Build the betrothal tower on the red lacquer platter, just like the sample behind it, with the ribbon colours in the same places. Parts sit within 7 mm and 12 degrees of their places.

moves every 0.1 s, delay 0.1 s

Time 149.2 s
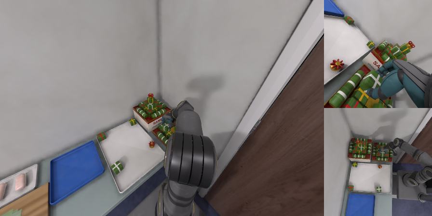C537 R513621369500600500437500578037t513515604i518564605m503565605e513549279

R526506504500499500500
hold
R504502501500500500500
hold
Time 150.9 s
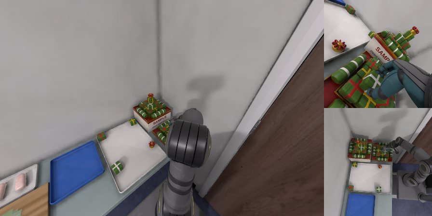C537 R520633370500600500437500578037t513515604i518564605m503565605e514550287

hold
hold
R499501501
hold
hold
R499500500
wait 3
Rt500508499i500495499m500497499
Rt500499500i500499500m500499500
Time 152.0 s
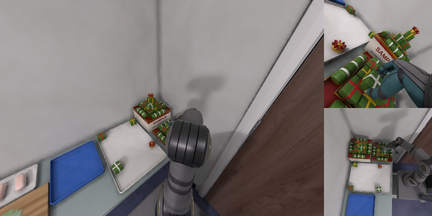C537 R520633370500600500437500578037t513515604i518564605m503565605e514550287

Ri500501500m500501500
Rt500499500i500502500m500502500
Rt500499500i500502500m500503500
Rt500498500i500503500m500503500
Rt500493500i500506500m500506500
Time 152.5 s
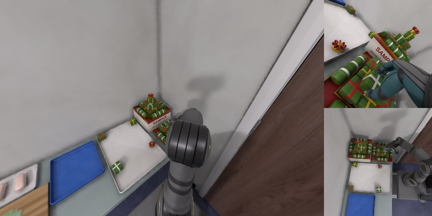C537 R520634370500600500437500578043t512512605i518567605m503568605e514550287

Rm500504500
Rt500496500i500503500
hold
R499493501
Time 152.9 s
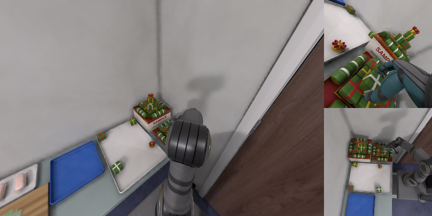C537 R520634370500600500437500578053t512506605i518572605m503572605e514550287

R498480501500501500500
R492472500500505500500
R482474498500513500500
R473482497500519500500
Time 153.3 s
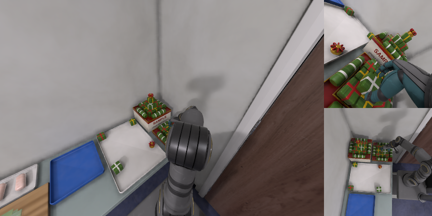C537 R518628370500600500440500580053t512506605i518572605m503572605e514550282

R467491497500523500500
R465497497500524500500
R465500498500525500500
R465500498501525500500
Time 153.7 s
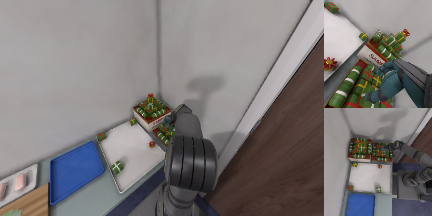C537 R508625369501600499462501592053t512506605i518572605m503572605e512549273

R465500498501525500500
R465500497501525500500
R465500497500526501500
R465501497500526501500
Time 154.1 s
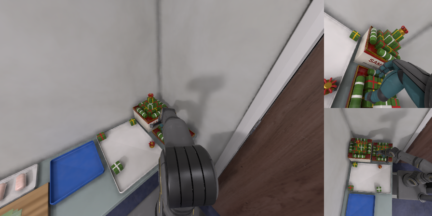C537 R497625368501600500489500599053t512506605i518572605m503572605e508550269

R465501498500526501500
R465501496500525500500
R464501495500525500500
R461503490501525500500
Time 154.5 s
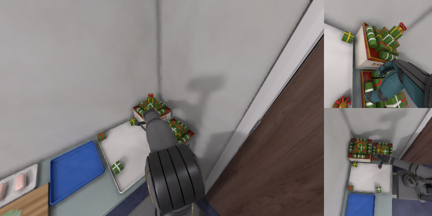C537 R487625367500600499515501599053t512506605i518572605m503572605e504550270

R458504484501526500500
R455506475501525500500
R452507466501524501500
R452509457501521501500
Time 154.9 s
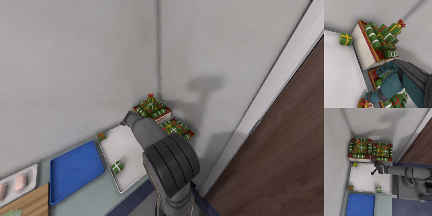C537 R471627360501600499545500589053t512506605i518572605m503572605e504550279

R453511450501517501500
R456512446500513500500
R459514443500510500500
R462515441499507500500
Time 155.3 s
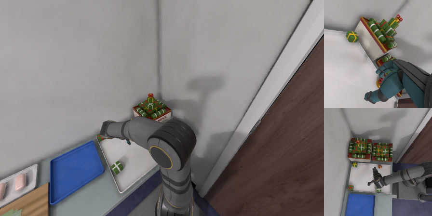C537 R456630344500600500561500579053t512506605i518572605m503572605e505551290

R464515440499505500500e481511529
R468514444499504500500e478512525
R473512452e477512520
R481509466e482509513
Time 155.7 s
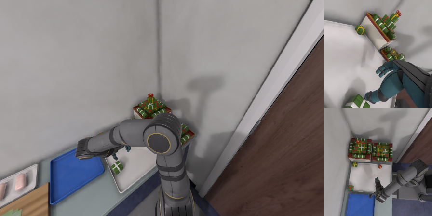C537 R444635325500600500566500575053t512506605i518572605m503572605e498555299

R490505480
hold
hold
hold
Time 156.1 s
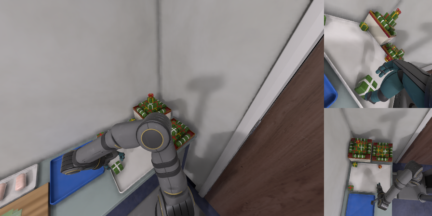C537 R440637318500600500566500575053t512506605i518572605m503572605e495556300

hold
R500507501
R501515501
R501520501
R501520501
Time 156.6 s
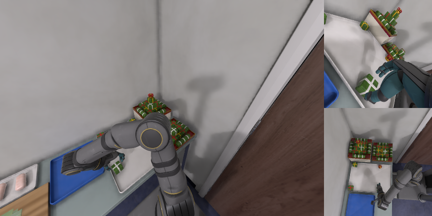C537 R440640318500600500566500575053t512506605i518572605m503572605e494557302

R500514500
R500508501
hold
hold
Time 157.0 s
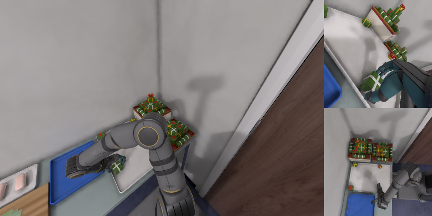C537 R440644318500600500566500575053t512506605i518572605m503572605e493559303

hold
hold
hold
R501499500
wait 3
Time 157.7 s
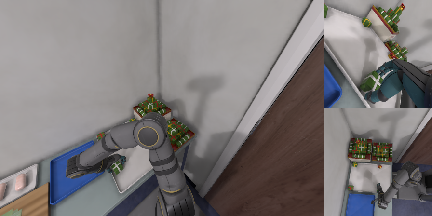C537 R441644318500600500566500575053t512506605i518572605m503572605e493558303

Rt500503500i500497500m500497500
Rt500505500i500495500m500495500
Ri500495500m500495500
Rt500505500i500495500m500495500
Rt500504500i500495500m500495500
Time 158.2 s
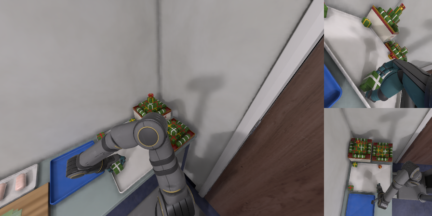C537 R441644318500600500566500575044t512510605i518567605m503567606e493558303

Rt500504500i500495500m500495500
Ri500498500m500499500
Rt501510499i500496500m500498499
Rt501517497i500492498m500496498
Ri499491498
R502499502500501500500t501517497i499488498m500492498
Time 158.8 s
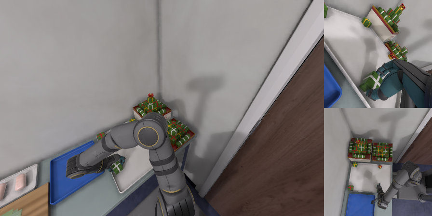C537 R441644318500600500566500575038t513514604i518564605m503565605e493558303

R512495508
R525491516500502500500e523487484
R541486526500502500500m500494499e534479466
R552482532500503500500e534476440
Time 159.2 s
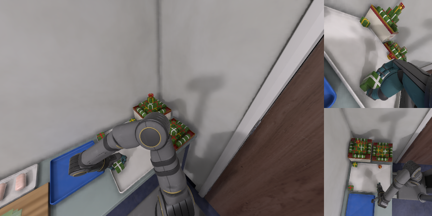C536 R443646321500600500566500575037t513514604i517563605m503563605e495559303

R559481537500503500500e519479411
R561481538500503499500e501490403
R560480540500503499500e492500420
R559478542501503499500
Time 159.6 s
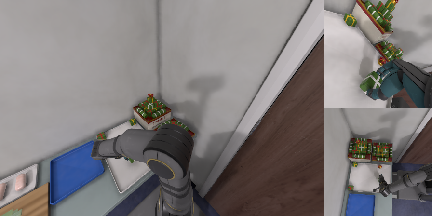C537 R464637332500600499570501572037t513514604i517563605m503563605e502550270

R558478543501503500500
R557478544501503500500
R556478546500503500500
R555478548500503499500
